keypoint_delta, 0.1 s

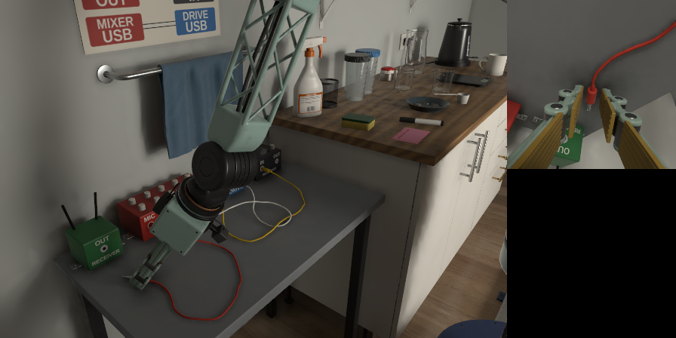R -248 554 658, -57 81 16, -26 0 -97, 28. Camera 584, -1 43 90, 100 3 0

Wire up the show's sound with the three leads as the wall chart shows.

R500500500492500473507500527
